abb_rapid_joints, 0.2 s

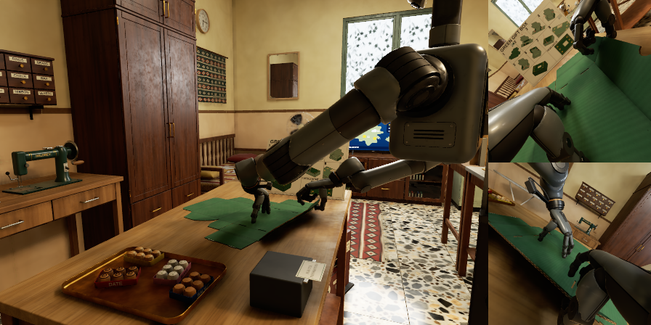R joints -5 52 -44 117 -8 -31 62, 470 -148 39, 22 21 -95, 93 26 27, 23, tips 17 19 108, 26 72 109, 6 44 75, -13 40 67. L joints 47 26 -58 73 73 -48 -38, 605 -11 17, 8 -1 -100, -22 98 -2, 96, tips 18 11 122, 29 -106 123, 6 -108 125, -18 -107 121. Torso joints 694. Camera -72 909 400, 62 -77 -15, -78 -63 -1
T_ROB_R: MoveAbsJ [-4.6,52.4,-43.6,117.3,-7.9,-30.9,61.5], vmax, fine, tool0;
T_ROB_R: g_MoveTo 22.6;
T_ROB_R: Set_thumb [16.8,18.8,108.4];
T_ROB_R: Set_index [26.3,72.0,109.1];
T_ROB_R: Set_middle [5.6,43.8,75.4];
T_ROB_R: Set_ring [-13.1,40.1,67.1];
T_ROB_L: MoveAbsJ [47.0,25.5,-57.7,72.7,72.9,-47.8,-38.4], vmax, fine, tool0;
T_ROB_L: g_MoveTo 96.0;
T_ROB_L: Set_thumb [17.7,10.8,121.6];
T_ROB_L: Set_index [29.1,-106.0,123.5];
T_ROB_L: Set_middle [5.6,-108.3,124.8];
T_ROB_L: Set_ring [-18.0,-107.0,121.0];
Set_torso [694.2];

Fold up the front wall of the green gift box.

T_ROB_R: MoveAbsJ [12.4,63.8,-54.6,115.1,21.2,-22.1,56.4], vmax, fine, tool0;
T_ROB_R: g_MoveTo 20.6;
T_ROB_R: Set_thumb [16.8,21.1,107.2];
T_ROB_R: Set_index [26.1,72.1,109.2];
T_ROB_R: Set_middle [5.6,43.7,75.1];
T_ROB_R: Set_ring [-13.3,40.3,66.8];
T_ROB_L: MoveAbsJ [47.3,24.2,-58.4,69.9,73.6,-48.3,-39.5], vmax, fine, tool0;
T_ROB_L: g_MoveTo 86.8;
T_ROB_L: Set_thumb [18.1,7.8,122.4];
T_ROB_L: Set_index [29.0,-106.7,123.6];
T_ROB_L: Set_middle [5.6,-107.5,126.0];
